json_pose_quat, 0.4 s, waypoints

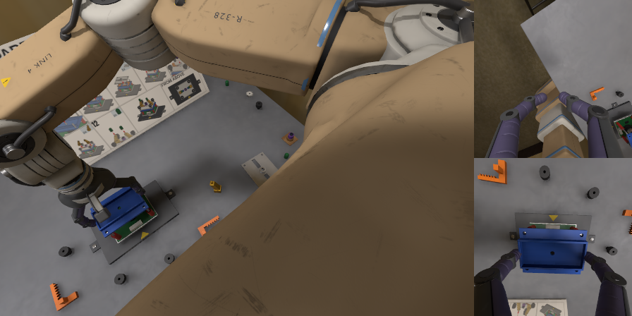R 379 -21 111, 0 0 -100, 25 97 0, 101, tips 0 -60 146, 0 58 147. L 302 400 216, 0 0 -100, 75 -66 0, 18, tips 0 18 146, 0 -17 146. Base. Head -54 60. Camera 60 -51 617, 29 -41 -87, -81 -59 0
{"right": {"position": [0.379, -0.021, 0.111], "rotation": [0.002, -0.127, -0.992, 0.001], "gripper": 0.101, "thumb": [0.000, -0.060, 0.146], "index": [0.000, 0.058, 0.147]}, "left": {"position": [0.302, 0.400, 0.216], "rotation": [0.001, 0.910, 0.414, -0.001], "gripper": 0.018, "thumb": [0.000, 0.018, 0.146], "index": [0.000, -0.017, 0.146]}, "base": [0.000, 0.000, 0.000], "head": [-0.943, 1.046]}

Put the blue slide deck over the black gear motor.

{"right": {"position": [0.379, -0.022, 0.102], "rotation": [0.001, -0.128, -0.992, 0.001], "gripper": 0.087, "thumb": [0.000, -0.030, 0.146], "index": [0.000, 0.013, 0.143]}, "left": {"rotation": [0.000, 0.910, 0.414, -0.001], "thumb": [0.000, 0.017, 0.146]}, "head": [-0.940, 1.045]}
